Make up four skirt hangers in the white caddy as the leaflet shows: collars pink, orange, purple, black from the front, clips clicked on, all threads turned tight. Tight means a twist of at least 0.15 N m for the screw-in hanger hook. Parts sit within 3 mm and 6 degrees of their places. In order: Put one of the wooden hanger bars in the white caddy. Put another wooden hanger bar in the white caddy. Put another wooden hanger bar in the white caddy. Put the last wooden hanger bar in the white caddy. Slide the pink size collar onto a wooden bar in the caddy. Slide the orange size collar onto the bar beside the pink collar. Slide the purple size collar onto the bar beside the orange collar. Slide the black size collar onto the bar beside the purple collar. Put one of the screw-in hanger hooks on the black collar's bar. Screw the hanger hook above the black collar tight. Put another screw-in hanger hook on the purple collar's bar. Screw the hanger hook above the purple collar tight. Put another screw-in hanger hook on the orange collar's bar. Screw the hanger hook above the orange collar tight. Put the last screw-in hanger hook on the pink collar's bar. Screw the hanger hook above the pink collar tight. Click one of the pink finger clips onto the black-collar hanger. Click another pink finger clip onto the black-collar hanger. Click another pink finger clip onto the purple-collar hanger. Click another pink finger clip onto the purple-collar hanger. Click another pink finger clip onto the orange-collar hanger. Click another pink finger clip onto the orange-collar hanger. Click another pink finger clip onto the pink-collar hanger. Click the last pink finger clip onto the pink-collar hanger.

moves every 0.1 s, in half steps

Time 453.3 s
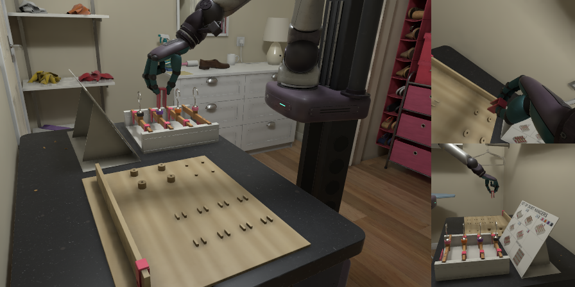C522 R466545459487599493412485454015t515531624i523561625m507560625r490543556l478542550e567449490

R511494668
R509494668
R509496668
R509498666e503488554
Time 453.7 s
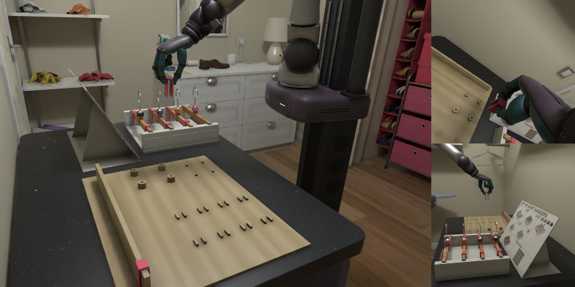C522 R467544487487599493412486454015t515531624i523561625m507560625r490543556l478542550e566443509

R509502666500502498500
R509504666
R509506668
R509508668
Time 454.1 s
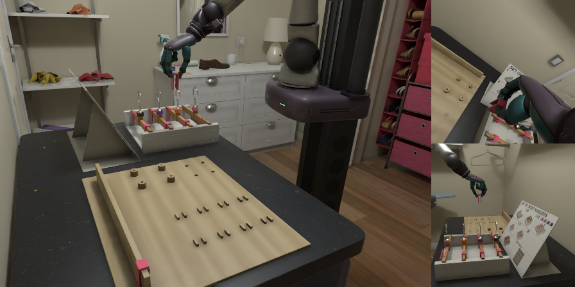C522 R469545514488599493412486455015t515531624i523561625m507560625r490543556l478542550e564442514

R509510666502500500500e429516486
R509512666e407522485
R509514666e390530496
R509520666500502500500e377538515
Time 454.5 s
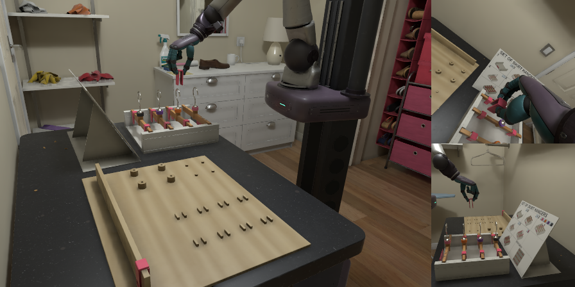C522 R470547542488599494412486455015t515531624i523561625m507560625r490543556l478542550e550445512

R509524666e372546537
R509530664e373554559
R509534664e380560579
R511544662e389568594
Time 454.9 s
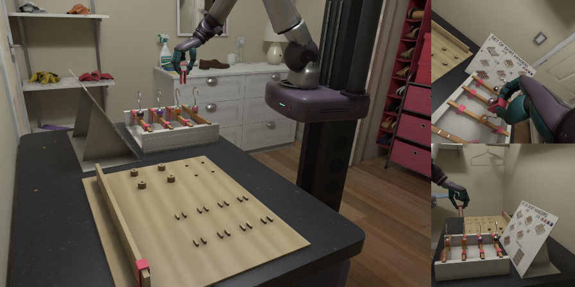C522 R470552570488599494412486455015t515531624i523561625m507560625r490543556l478542550e529454520

R510554658e402576607
R510572648e414582615
R509588634e426588616
R508606608e438590605
